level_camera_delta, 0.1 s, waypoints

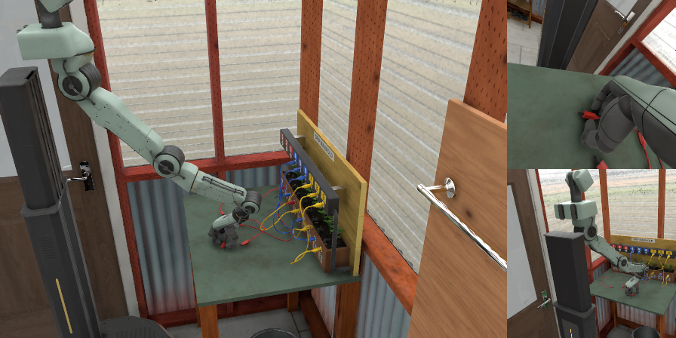R -148 1124 1537, -2 100 -3, -86 0 52, 12, tips 22 34 128, 23 79 130, 8 52 89, -13 48 79. Base. Camera 1121, -1 45 89, 100 2 0

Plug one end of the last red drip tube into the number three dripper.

R500499499500500500495t500504500i500497501m499500499r500500499 B500500500
